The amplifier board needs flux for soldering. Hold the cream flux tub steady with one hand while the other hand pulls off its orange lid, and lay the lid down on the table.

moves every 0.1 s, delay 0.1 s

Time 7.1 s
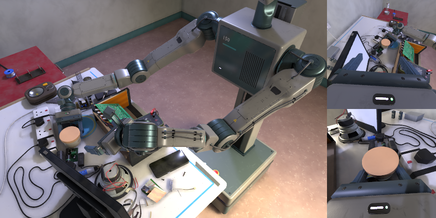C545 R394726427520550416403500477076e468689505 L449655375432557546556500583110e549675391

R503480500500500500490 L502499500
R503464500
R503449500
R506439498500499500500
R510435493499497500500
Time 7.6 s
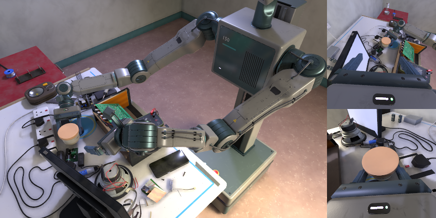C545 R394716427520550416403500477075e468690507 L449655375432557546556500583110e549675391

R517436486499494500500
R526440477499490500500
R535447468500487500500
R544456461500484500500
R549464456500482500500
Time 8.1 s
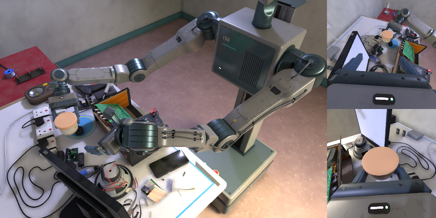C545 R402693419529550418406500466075e467685500 L449655375432557546556500583110e549675391

R553471452500480500500
R554474451500480500500
R555476450500479500500
R553477453500481500500
R548479457499482500500
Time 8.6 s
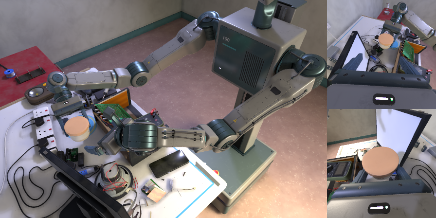C545 R422683400550550429418500443075e471677482 L449655375432557546556500583110e549675391

R541483464500485500500 L498500505
R534486472500488500500 L490502513
R526489479500491500500 L482509520
R518491486499494500500 L476517525
R512494491499496500500 L476524523
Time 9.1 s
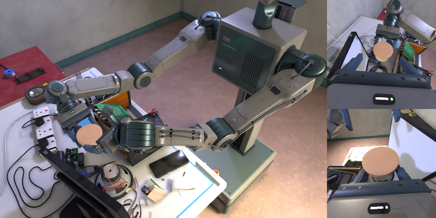C545 R436677387562550440430500429075e474669472 L446657379432557546556500583110e547675395

L479527519
L484524514
R503497500 L489519509
L493512507
hold
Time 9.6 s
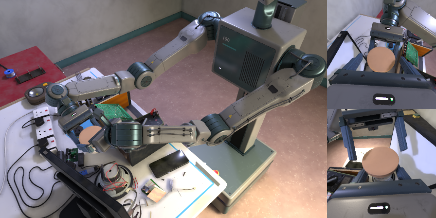C545 R438677385563550441432500427075e475668471 L438667385432557546556500583110e546676400

hold
hold
hold
L502499500500500500460
L502498500500500500460
L502498500500500500460
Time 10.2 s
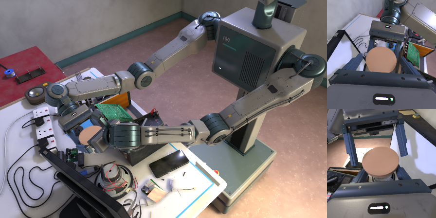C545 R438677385563550441432500427075e475668471 L437668386432557546556500583110e546677400

hold
L502498500500500500460
L502498500500500500490
L502498500500500500490
L502495500500500500490
L502491500
L502486500
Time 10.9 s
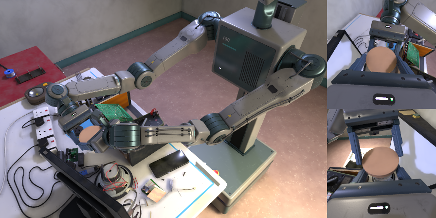C545 R438676385564550441432500427075e475668471 L437668386432557546556500583087e546676400

L502480501
L502473501500500501500
L502471500
L502469500
R501498502 L504466499
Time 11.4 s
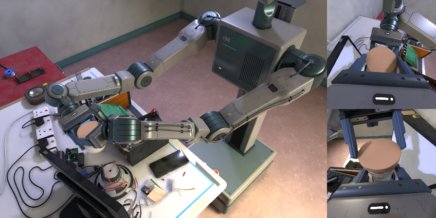C545 R438677385563550441432500427075e475668471 L437660386432557546556500583087e544671399

R492501510500504500500 L514471494
R481505520500508500500 L525480488
R468511533500513500500 L539500481500501500500
R458515542500517500500 L548518476500502500500
R452518548500519500500 L554531472
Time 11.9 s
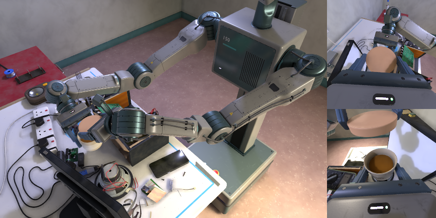C545 R431679392558550435426500433075e472674478 L445653382432557546556500583087e547674395

R449519551500520500500 L557536471500502500500
R448519552500521500500 L558538470500503500500
R449519552500521500500 L559539470
R451523549500520500500 L559539470500503500500
R454529546500519500500 L558540470
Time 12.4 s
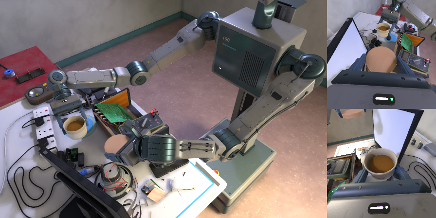C545 R410687411538550422410500456075e467683496 L466667370433557548558500581087e561693388

R460538540500516500500 L558539470500502500500
R467545533500513500500 L558539470500502500500
R477551524500510501500 L558539471500503500500
R485555517500507501500 L556540471
R493557510 L553543473
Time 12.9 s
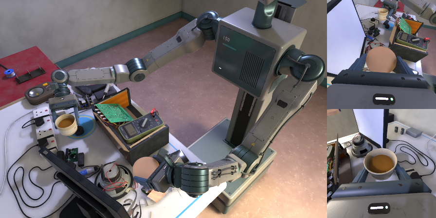C545 R396704425522550416403500474075e467688506 L489683358435557549561500580087e581706379

R497555505 L549546475500502500500
R500545502 L542551479
R501533501 L534555483
R502519501 L526558487500501500500
R502511501 L519559491
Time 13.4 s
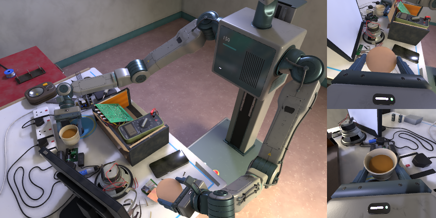C545 R394723427520550416403500477075e468689505 L505703349436557551562500578087e600716377

L512560495
L507558498
L504546499
L502531500
L501518500
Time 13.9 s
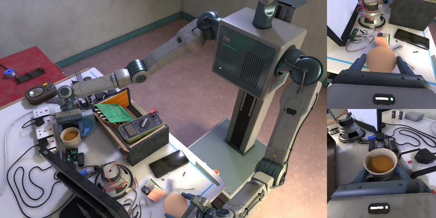C545 R394726427520550416403500477075e468689505 L509725348436557551563500578087e606721381

L501510500
L501505500
hold
R502498500
hold
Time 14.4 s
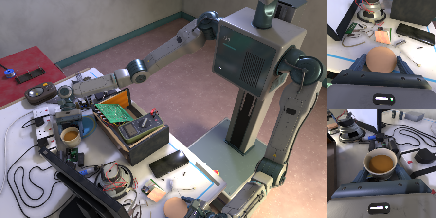C545 R394726427520550416403500477075e468689505 L509729347436557551563500578087e606722381

hold
R501499500500500500526 L501500501500500500513
hold
hold
hold
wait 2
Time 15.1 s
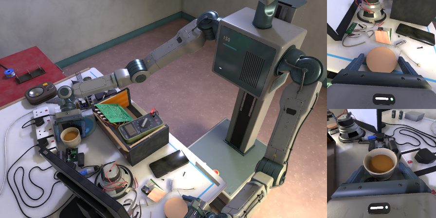C545 R394726427520550416403500477101e468689505 L509729347436557551563500578100e606722381

R502493501 L500495501
R502484500 L500486501
R501471501 L500473501
R501459502 L502459500
R501450505 L505450498
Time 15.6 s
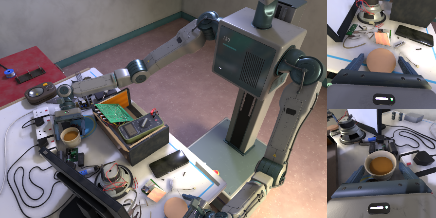C545 R394721427520550416403500477101e468689506 L509724348436557551563500578100e605720380

R500445509 L508445495
R499446513 L511446492
R498449517 L513450490
R498457517 L515457489
R498464516 L513465490
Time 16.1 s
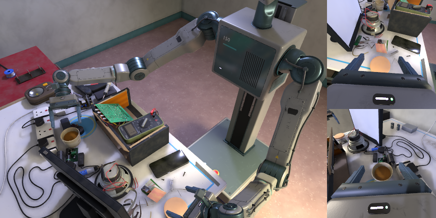C545 R393701431520550416403500477101e465687510 L512704345436557551563500578100e605714372

R498473513 L511474492
R499480509 L508481495
R500487506 L506488497
hold
hold
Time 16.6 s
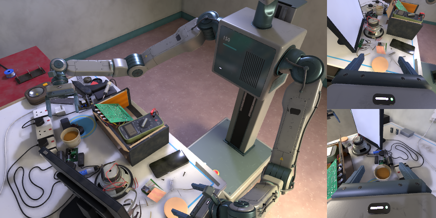C545 R392693435520550416403500477101e464685512 L516696342436557551563500578100e606711369

hold
L501498500
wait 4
L500499501
hold
hold
hold
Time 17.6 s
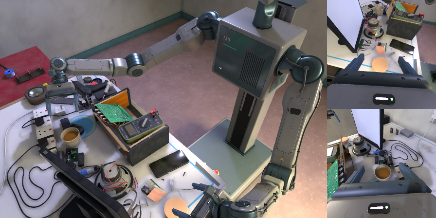C545 R392692435520550416403500477101e464685513 L516696342436557551563500578100e606711369

hold
hold
hold
hold
hold
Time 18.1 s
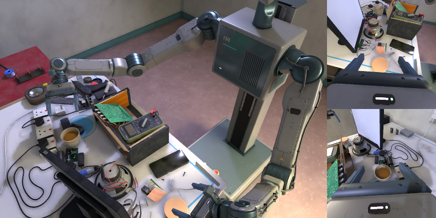C545 R392692435520550416403500477101e464685513 L516696342436557551563500578100e606711369

hold
hold
hold
hold
hold
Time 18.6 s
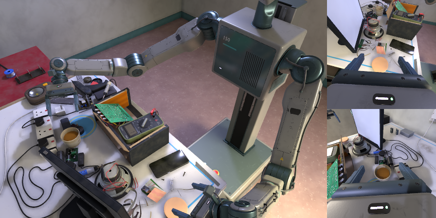C545 R392692435520550416403500477101e464685513 L516696342436557551563500578100e606711369

done
